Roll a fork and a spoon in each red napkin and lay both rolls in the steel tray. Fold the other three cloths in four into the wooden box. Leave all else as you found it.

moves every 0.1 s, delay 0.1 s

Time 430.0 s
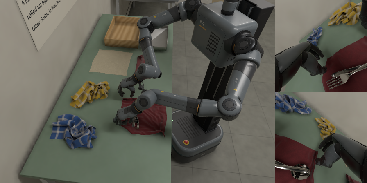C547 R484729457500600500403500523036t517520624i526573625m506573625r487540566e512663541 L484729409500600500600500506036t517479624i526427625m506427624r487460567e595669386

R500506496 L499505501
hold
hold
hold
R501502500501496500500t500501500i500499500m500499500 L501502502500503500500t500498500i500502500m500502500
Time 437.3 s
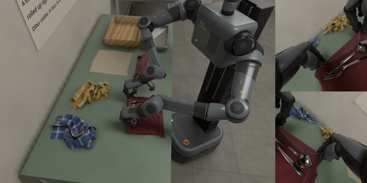C547 R488729456483599500401483500000t516539625i524552625m506551625r486543556e512663544 L486729411483598503597517483000t515462624i524450625m506450625r486458556e603670383

hold
hold
hold
hold
hold
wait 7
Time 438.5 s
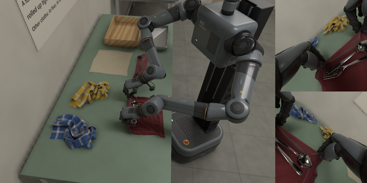C547 R488729456483599500401483500000t516539625i524552625m506551625r486543556e512663544 L486729411483599503597517483000t515462624i524450625m506450625r486458556e603670383

hold
hold
hold
hold
hold
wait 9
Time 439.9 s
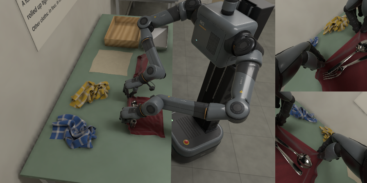C547 R488729456483599500401483500000t516539625i524552625m506551625r486543556e512663544 L486729411483598504597517483000t515462624i524450625m506450625r486458556e603670383

R502499500500500501500 L502499500500500501500
R504499500500500502500 L503499500500500502500
R506499500500500503500 L505499499500500502500
R507499500500500503500e500499496 L506499499500500503500
R508499499500500503500 L507500499500500503500
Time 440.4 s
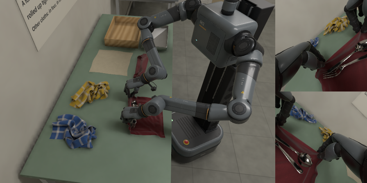C547 R490728456479598500402479500000t516539625i524552625m506551625r486543556e513663543 L488729411480598504596521483000t515462624i524450625m506450625r486458556e606671383

R508498499500500504500 L506500500501500503500
R508499499500500504500 L506499499501500503500
R508499499500500503500 L506499499500500504500
R508499500501500503500 L507499499500500504500
R508499500501500503500 L506499499501500503500
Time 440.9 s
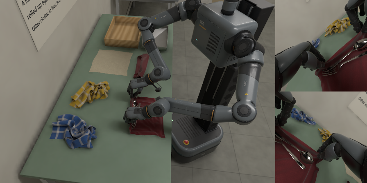C547 R494727456473596500404473499000t516539625i524552625m506551625r486543556e513664541 L491728411473596504595527483000t515462624i524450625m506450625r486458556e612674382

R508499499500500503500 L506500499501500503500
R508500499500500503500 L506500499501500503500
R508500500500500503500 L506500499501500503500
R508501500500500503500 L507501500500500503500
R508502500500501503500 L507502500500500502500
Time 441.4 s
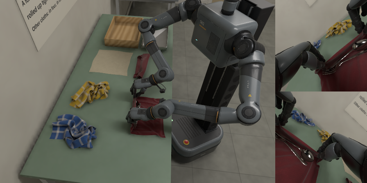C547 R498727455468595500405468499000t516539625i524552625m506551625r486543556e514666540 L494728410468595506593532484000t515462624i524450625m506450625r486458556e618676383

R508502499500500502500 L506501499500500502500
R507502499500500502500 L506502499500500502500
R507502499500500503500 L506503499500500502500
R508502499500500503500e501501494 L506502499501500503500
R508502499500500502500 L506502499501500503500
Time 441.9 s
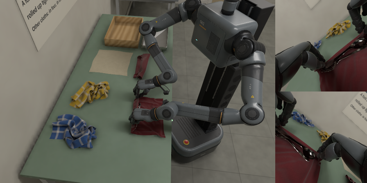C547 R502728455463593500407463500000t516539625i524552625m506551625r486543556e515668538 L497729410465593506592536484000t515462624i524450625m506450625r486458556e622678384

R508502499500500502500 L506503499500500502500
R508502500500500502500 L506501499500500502500
R508502500500500503500 L506502500501500503500
R508503499500500503500 L506502499500500503500
R507502499500500502500 L506502499500500502500
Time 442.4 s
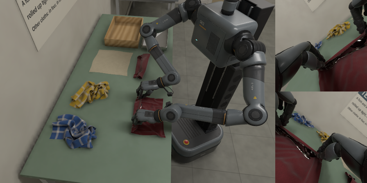C547 R506729454459591500409459500000t516539625i524552625m506551625r486543556e516670535 L500730410460591507590541485000t515462624i524450625m506450625r486458556e627680385

R507502500500500502500 L506502500500500502500
R506502500500500502500 L504502500501500502500
R504501500 L503501500
R502500500500500501500 L502500500500500501500
hold
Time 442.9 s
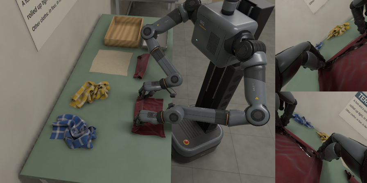C547 R509730454456590500410456500000t516539625i524552625m506551625r486543556e518672533 L502731410457590508589544485000t515462624i524450625m506451625r486458556e631683387

L500501500
hold
hold
hold
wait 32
R502501500 L502500500
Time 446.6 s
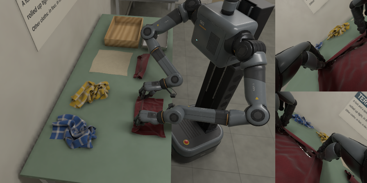C547 R509730454456590500410456500000t516539625i524552625m506551625r486543556e518672533 L502731410457590508589544485000t515462624i524450625m506451625r486458556e631683387

R504502500 L504501499
R507503500500500501500 L506502499500500501500
R508503500 L507502499
R509503500500500501500 L508503499500500501500
R508504500 L508504498500500501500
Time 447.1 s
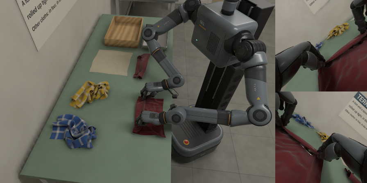C547 R512732454455589500411455500000t516539625i524552625m506551625r486543556e519674532 L505732409456589508588545485000t515462624i524450625m506451625r486458556e634684388

R508505500500500501500e502502494 L507505499500500501500
R507505500500500502500 L506504499500500501500
R505504500 L505504499500500501500
R504504501 L504503499500500501500
hold
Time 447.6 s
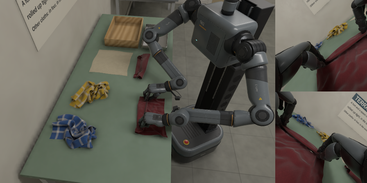C547 R515734454453588499412453500000t516539625i524552625m506551625r486543556e520675530 L509734409454588508587547485000t515462624i524450625m506451625r486458556e638685389

hold
hold
Rm500490494 L500501499
Rt503521492i499489496m500493496r500500501 Lt503480492i499510496m500508495r500500501
Rt501507496i500500499m500502498r500499505 L500500500t502493496i500499499m500498498r500501505
Rt501494499i500504498m500510500r501496507 Lt502506499i501494499m500488500r500501505
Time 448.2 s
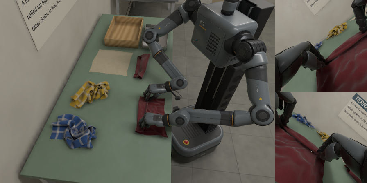C547 R515734454453588499412453500000t516539625i524552626m506552624r486543557e520675530 L509735409454588508587547485000t515462624i524449625m506450625r487458557e638685389

Rt501491499i501512500m500512500r500498507 Lt501509500i501486501m500486500r500502507
Rt500489500i501513499m500510501r500500506 Lt501511501i501486500m500488501r500501506
Rt500494500i501509500r500501504 Lt500506500i501492500m500495500
Rt500498500m500501500r500500502 Lt500502500i500498499m500499500r500500502
Li500501500
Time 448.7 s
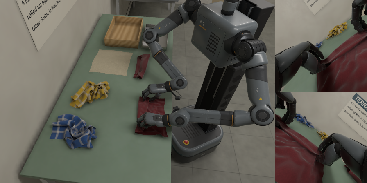C547 R515734454453588500412453500019t517529623i525565625m506564624r487540567e520675530 L509735408454588508587547485019t517471624i525436625m506436625r487460567e638685389

Ri500499500 Lt500499500
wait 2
R502499502 L501499498500500499500
R504498504500500498500 L503498495500500498500
R506497506500500497500 L505497493500500497500
R508496507500500496500 L507496491499500496500
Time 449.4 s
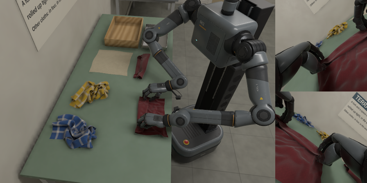C547 R516734455455589499411455500019t517529623i525564625m506564624r487540567e520675530 L510734407456589508588545485018t517470624i525436625m506436625r487460567e638684388

R509495507500500494500 L508494490499499494500
R509493506500500492500 L508492490499499493500
R509490505500500490500 L509489490499498491500
R509487503500500489500 L510486489498497488500
R509486502501500488500e496495508 L510485489498496487500
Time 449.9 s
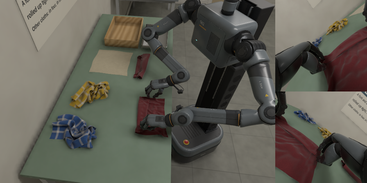C547 R522729458470595499405470500019t517529623i525564625m506564624r487540567e519675537 L515729401470595504594530487018t517470624i525436625m506436625r487460567e637668379

R509486501501500487500e497496507 L510486489498496488500
R507489501500500490500e498498506 L509489492499497490500
R506492501500500493500e499499504 L507492494499498492500e495478493
R503496501500500496500 L504495497
L501498499500499498500
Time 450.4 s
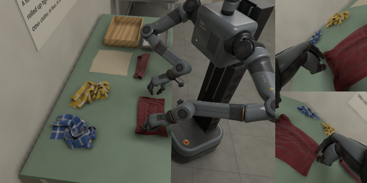C547 R526724459486599500401486499019t517529623i525564625m506564624r487540567e518674539 L520724397485599501599515491018t517470624i525436625m506436625r487460567e635657375

hold
hold
R501500499500497500500t500497500i500504500m500503500 L501500501500504500500t500503500i500497500m500497500
R502500499501492499500t500492500i501509500m500509500 L503500501499509500500t500509500i501491500m500492500
R504500499501488499500t500492500 L505500501499513499500m500492500
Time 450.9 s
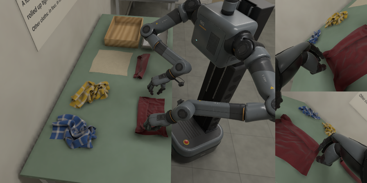C547 R527724459486599500401486496022t517527623i525566625m506566624r487540567e518673540 L520724397487599502598514488022t517472624i525434625m506434625r487460567e635655374

R505500498501485499500 L507501501499516498500
R504500497501483498500 L507500501499517498500
R505501497501482498500e493485511 L507500501499517498500
R505501498501482498500e493484510 L508500501498517498500
R505500498501483498500 L508500501498517498500
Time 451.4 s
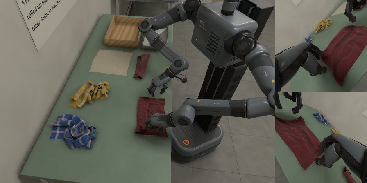C547 R529725457489599498406489466036t517521623i526573625m506573624r487540567e514668545 L524725397490599503591510459036t517479624i526427625m506427625r487460567e631644372

R505500498501483498500 L508501502499518498500
R505500497501483498500 L507500502499518498500
R505501498501483498500 L507500503499518498500
R505500498501483498500 L507500502499518498500
R505500497501483498500e496486509 L507501502498518498500
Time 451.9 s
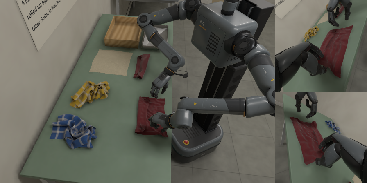C547 R532725456493600498422494438036t517521623i526573625m506573624r487540567e512661550 L528725398494600503572506431036t517479624i526427625m506427625r487460567e628642372

R505500497501483498500e496485507 L507500502498518498500
R505501498501483498500e497487508 L507500502499517498500
R505501498501483498500e498489507 L507501502499517498500
R505500498501483498500e498488506 L508501501498517498500
R505500497501482498500e498488504 L508501502498518498500
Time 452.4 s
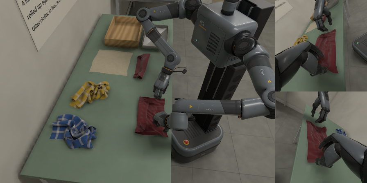C547 R536725454498600499448498414036t517521623i526573625m506573624r487540567e510653554 L533725399498600501543502410036t517479624i526427625m506427625r487460567e624645372

R504503497501483498500e498489502 L507503502499518498500
R504505497501483498500e498490500 L506506502499517498500
R504509497500483499500e498491499 L505510502499517499500
R503511497500483500500e499496498 L505513503500517499500
R503511497500486500500e499498497 L505511502500514499500
